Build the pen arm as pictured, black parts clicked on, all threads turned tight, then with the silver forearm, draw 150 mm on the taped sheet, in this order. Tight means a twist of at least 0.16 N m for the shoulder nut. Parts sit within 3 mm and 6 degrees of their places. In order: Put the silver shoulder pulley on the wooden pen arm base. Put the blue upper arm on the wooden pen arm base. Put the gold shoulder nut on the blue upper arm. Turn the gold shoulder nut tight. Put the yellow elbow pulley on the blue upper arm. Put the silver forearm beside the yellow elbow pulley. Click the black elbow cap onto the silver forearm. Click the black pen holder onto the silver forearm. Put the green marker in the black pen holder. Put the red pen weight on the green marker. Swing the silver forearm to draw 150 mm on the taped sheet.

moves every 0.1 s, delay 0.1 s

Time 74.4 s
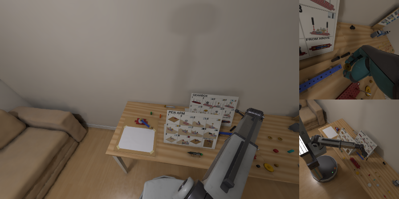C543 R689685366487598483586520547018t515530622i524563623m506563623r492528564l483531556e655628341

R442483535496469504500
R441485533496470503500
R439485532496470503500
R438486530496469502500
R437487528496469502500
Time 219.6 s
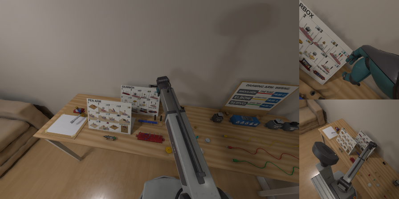C543 R524647423500600500504500600033t515523622i524572623m507572623r492531578l482532570e533601371

R558536509
R557537511500501500500
R556538512500501500500
R556538512
R556538512501502500500
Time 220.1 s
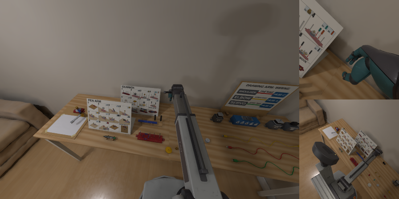C543 R554666428500600499506501600033t515523622i524572623m507572623r492531578l482532570e557618376

R556538513
R556538513
R555539512500501499500
R554540511
R549539511500501499500
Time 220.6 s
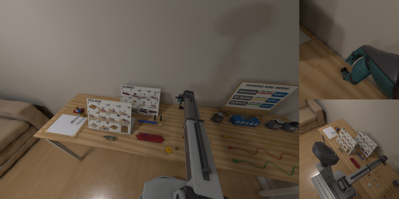C543 R582687434500600500508500600034t515523622i524572623m507572623r492531578l482532570e581635383

R541537509
R526532506500501500500
R512524503
R504513501
hold
